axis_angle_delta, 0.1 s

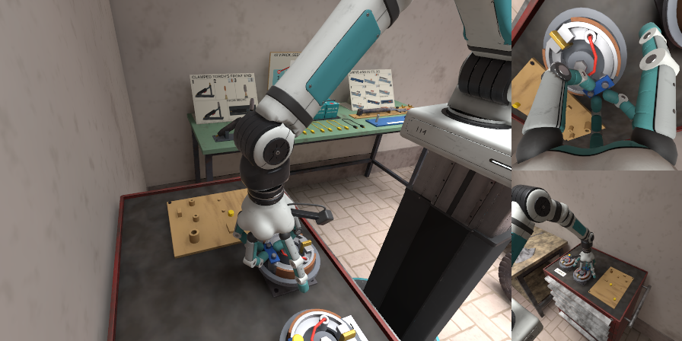R 611 11 63, -13 -1 -99, 99 -10 -12, 19, tips 0 -17 133, 90 -29 145, 11 14 133, -11 14 133, -96 -31 142. Base. Camera 811 324 476, -39 -76 -52, -90 43 5

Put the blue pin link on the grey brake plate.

position: 0.0 0.0 0.0; gripper: 2.1; thumb: 0.0 -0.1 0.0; index: 0.0 0.0 0.0; middle: 0.1 0.1 0.0; ring: 0.0 0.1 0.0; little: 0.1 0.0 0.0
base: 0.0 0.0 0.0
